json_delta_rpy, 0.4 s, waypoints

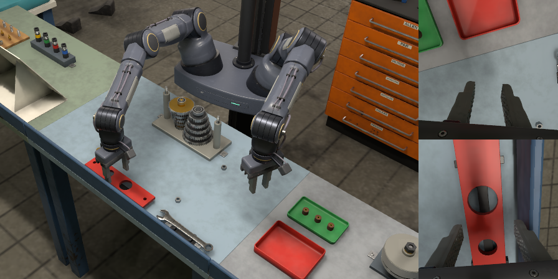R 687 -125 64, -1 0 -100, 97 -24 -1, 64. L 620 324 171, 0 0 -100, 82 -57 0, 33. Base. Camera 1572 600 1246, -67 -31 -68, -44 90 3

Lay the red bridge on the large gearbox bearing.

{"right": {"position": {"x": -5.9, "y": 0.0, "z": -38.9}}, "left": {"position": {"x": 0.0, "y": 0.0, "z": 0.1}}}
